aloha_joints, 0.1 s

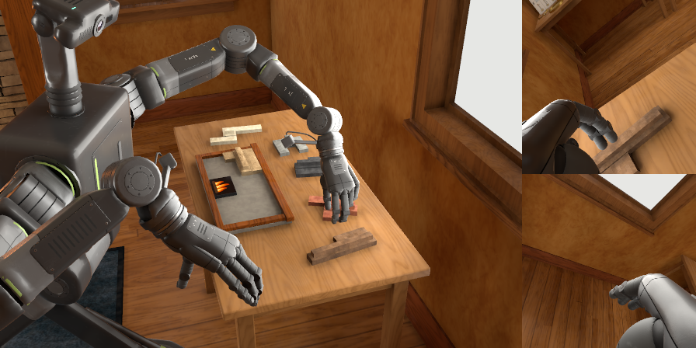R joints 134 79 -101 133 -97 83 -126, 409 -297 296, 0 -1 -100, 100 0 0, 96, tips 15 -12 123, 21 106 124, 4 106 125, -13 107 122, -28 104 102. L joints 110 44 -125 86 -47 36 132, 568 191 89, -1 0 -100, -44 90 1, 42, tips 15 -18 125, 23 -75 125, 6 -75 125, -10 -41 66, -21 -39 60. Torso joints 243. Base. Camera 602 -919 910, -15 83 -54, 99 15 -4
[1.913, 0.766, -2.190, 1.494, -0.828, 0.626, 2.309, 0.43, 0.015, -0.018, 0.125, 0.023, -0.075, 0.125, 0.006, -0.075, 0.125, -0.010, -0.041, 0.066, -0.021, -0.039, 0.060, 2.340, 1.382, -1.757, 2.317, -1.689, 1.449, -2.202, 1.00, 0.015, -0.012, 0.123, 0.021, 0.106, 0.124, 0.004, 0.106, 0.125, -0.013, 0.107, 0.122, -0.028, 0.104, 0.102, 0.243, 0.000, 0.000, 0.000]

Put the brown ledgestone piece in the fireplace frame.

[1.890, 0.644, -2.225, 1.417, -0.835, 0.524, 2.431, 0.43, 0.015, -0.018, 0.124, 0.023, -0.075, 0.125, 0.006, -0.075, 0.125, -0.010, -0.041, 0.066, -0.022, -0.039, 0.059, 2.341, 1.382, -1.757, 2.318, -1.688, 1.450, -2.202, 1.00, 0.015, -0.012, 0.123, 0.021, 0.106, 0.124, 0.004, 0.106, 0.125, -0.013, 0.107, 0.122, -0.028, 0.104, 0.102, 0.243, 0.000, 0.000, 0.000]
